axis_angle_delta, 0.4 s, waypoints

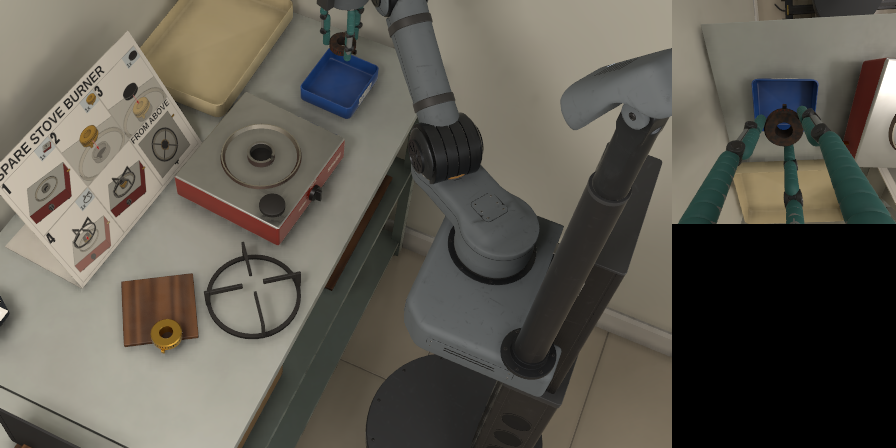R 528 -424 148, 0 0 -100, -63 77 0, 57. Base. Camera 4 914 1608, 20 -52 -83, -91 -41 4

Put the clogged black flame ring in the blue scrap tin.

position: 0.0 0.1 -4.1; rotation: -0.29 -0.93 0.22 0.1; gripper: 4.3
base: 0.0 0.0 0.0
